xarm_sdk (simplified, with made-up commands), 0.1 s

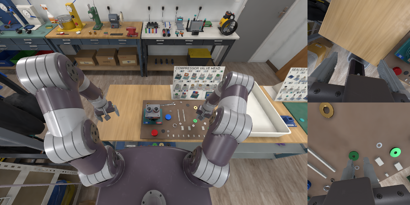R 413 -354 75, 0 1 -100, -48 -88 -1, 23. L 352 281 215, 1 0 -100, 37 -93 0, 94. Base. Head 0 55. Camera 15 0 854, 57 0 -82, 0 -100 0
right.set_servo_cartesian([413.0, -353.7, 75.0, -179.7, 0.4, -28.8])
right.set_gripper_position(211)
left.set_servo_cartesian([351.5, 281.1, 215.2, 179.9, -0.7, 21.9])
left.set_gripper_position(850)
base.move(0.0, 0.0, 0.0)
head.move(0.1, 55.0)

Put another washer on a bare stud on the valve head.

right.set_servo_cartesian([401.3, -395.8, 60.1, -180.1, 0.3, -33.0])
left.set_servo_cartesian([351.6, 280.9, 215.2, 179.9, -0.7, 21.9])
base.move(0.2, 0.2, 0.0)
head.move(0.0, 55.0)
